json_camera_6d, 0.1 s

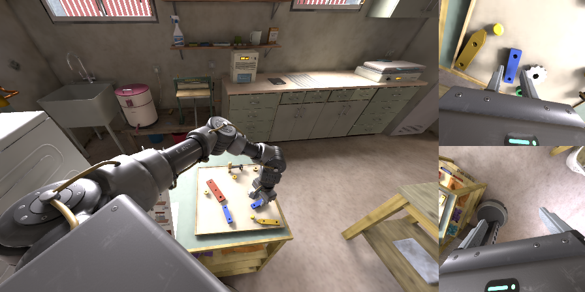R 613 274 208, 0 75 66, 82 38 -43, 110. L 200 268 748, -1 75 66, -44 -60 67, 35. Base. Head 35 41. Camera 1546, 0 -75 -66
{"right": {"position": [0.613, 0.274, 0.208], "rotation": [0.574, -0.542, 0.614, 0.819, 0.380, -0.430], "gripper": 0.110}, "left": {"position": [0.200, 0.268, 0.748], "rotation": [-0.897, 0.289, -0.333, -0.441, -0.598, 0.669], "gripper": 0.035}, "base": [0.000, 0.000, 0.000], "head": [0.611, 0.724]}

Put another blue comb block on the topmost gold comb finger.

{"right": {"position": [0.613, 0.274, 0.208], "rotation": [0.574, -0.542, 0.614, 0.819, 0.380, -0.430], "gripper": 0.110}, "left": {"position": [0.200, 0.282, 0.761], "rotation": [-0.897, 0.291, -0.332, -0.441, -0.598, 0.669], "gripper": 0.035}, "base": [0.000, 0.000, 0.000], "head": [0.611, 0.724]}
